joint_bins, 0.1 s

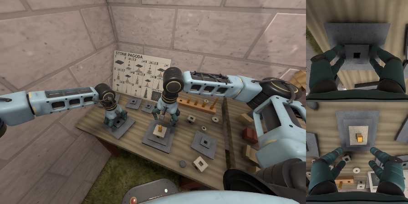R joints 86 50 -83 123 89 -93 18, 393 -141 833, 2 3 -100, 57 82 4, 60, tips 19 -39 131, 19 38 131, -19 38 131, -19 -37 131. L joints 99 27 -115 91 -82 69 13, 490 105 739, 0 0 -100, 67 -75 0, 66, tips 19 41 131, 19 -41 132, -19 -41 132, -19 41 131. Torso joints 553. Base. Camera 131 -19 1253, 66 -16 -73, -23 -97 0

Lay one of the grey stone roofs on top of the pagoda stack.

127 135 129 130 124 132 109 141 128 128 128 128 128 128 128 128 128 128 128 128 128 128 128 128 128 128 128 129 128 128 128 128 128 128 128 128 128 128 128 128 128 128 128 128
